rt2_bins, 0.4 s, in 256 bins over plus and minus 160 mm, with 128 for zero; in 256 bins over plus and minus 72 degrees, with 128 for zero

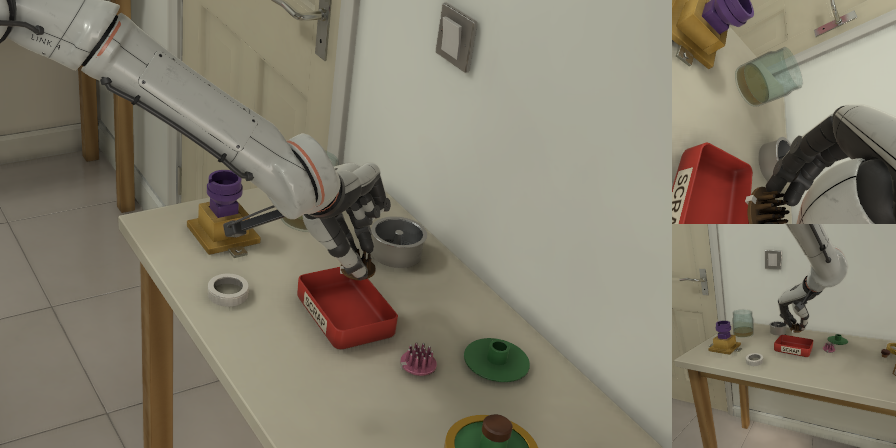R 714 -261 912, 45 -17 -88, 55 82 12, 28, tips 22 40 177, 34 89 178, 8 90 178, -15 61 79, -31 59 72. Camera -93 -1206 1751, 53 66 -54, 81 -58 9

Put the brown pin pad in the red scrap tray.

0 126 129 123 128 128 128 229 128 128 128 128 128 128 128 128 128 128 128 128 128 128 128
